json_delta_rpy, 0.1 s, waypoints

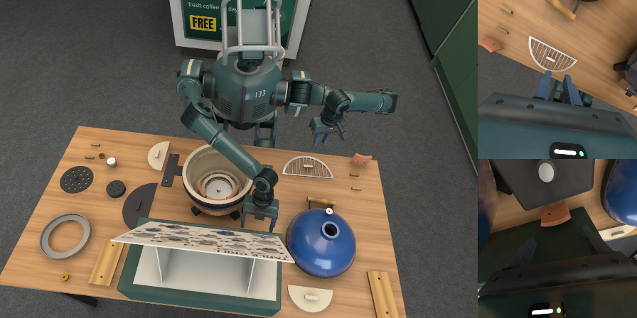R 569 98 888, 34 -1 -94, 6 100 1, 89. L 256 302 1001, 2 0 -100, 25 -97 0, 24. Base. Camera 963 19 1879, -56 -1 -83, -10 99 5

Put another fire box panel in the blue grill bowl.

{"right": {"position": {"x": 0.3, "y": -0.5, "z": -2.4}}, "left": {"position": {"x": 0.7, "y": -0.3, "z": -0.2}, "rotation": {"roll": -0.2, "pitch": 0.0, "yaw": -0.3}}, "base": {"forward": -0.2, "left": 0.1, "turn_left": 0.0}}
